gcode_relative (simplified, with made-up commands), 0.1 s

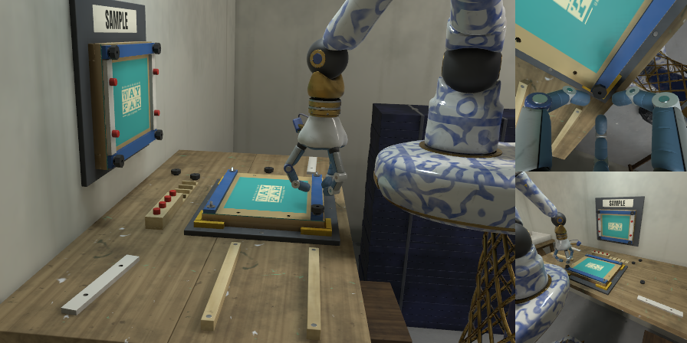R 342 121 91, -1 0 -100, -100 -6 1, 35, tips 0 -26 133, 22 13 132, -22 13 133. Base. Camera 362 1056 384, 10 -96 -27, -99 -12 3

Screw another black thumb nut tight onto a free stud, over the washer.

M100 (base) 8.8 0.0 0.0
